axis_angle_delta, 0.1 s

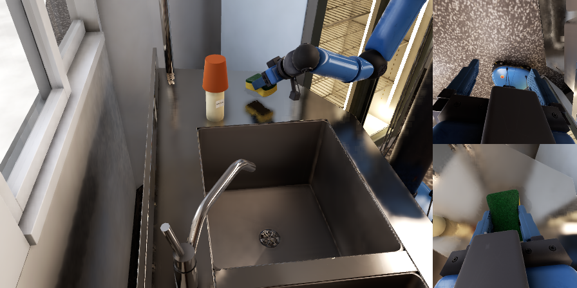R 362 -602 368, -35 -64 -68, -90 42 7, 49. L 683 215 433, 0 0 -100, 0 -100 0, 94. Camera 1369 -288 961, -69 -33 -64, -44 90 0

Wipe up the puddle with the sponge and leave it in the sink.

right position: 0.0 0.0 0.0; rotation: -0.37 -0.56 -0.74 0.1; gripper: 4.8
left position: 0.0 0.1 0.0
